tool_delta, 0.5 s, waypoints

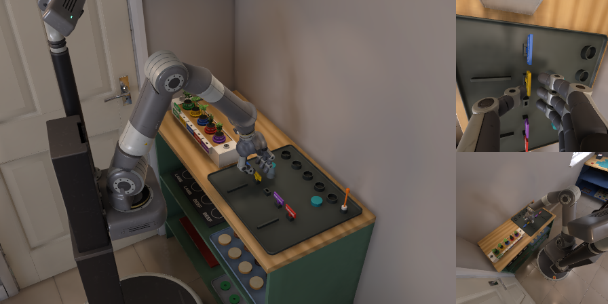R 112 1221 1433, 22 97 13, 84 -26 47, 19, tips 0 -22 176, 30 20 178, 0 20 178, -30 20 178. Base. Camera 1309, 0 62 78, 100 0 0

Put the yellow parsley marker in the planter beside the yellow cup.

R502493530500500499501t500501500i500500499m500500500r500500500 B500500500
